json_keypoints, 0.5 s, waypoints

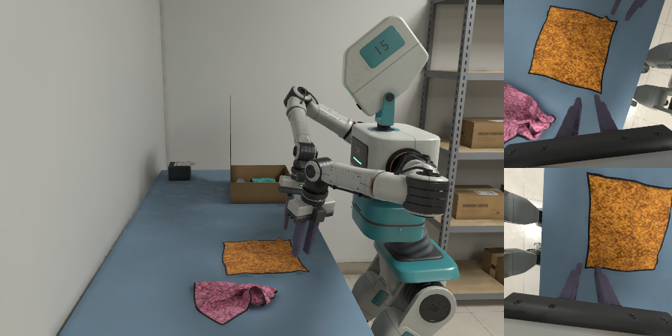R 358 -7 62, 14 0 -99, 99 2 14, 30. L 357 239 82, 13 -21 -97, -88 -48 -1, 30. Base. Camera 527 1413 611, -2 -97 -24, -100 2 0
{"right": {"points": [340.7, -7.2, 180.3, 333.1, -7.7, 58.0, 382.3, -6.9, 65.0]}, "left": {"points": [341.7, 264.4, 198.4, 335.6, 227.1, 81.8, 379.3, 251.3, 82.5]}, "base": [0.0, 0.0, 0.000]}

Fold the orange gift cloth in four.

{"right": {"points": [357.1, -9.4, 186.8, 343.0, -10.3, 64.7, 396.4, -8.9, 70.3]}, "left": {"points": [359.5, 261.2, 205.6, 354.1, 227.1, 87.6, 389.6, 267.7, 86.6]}}
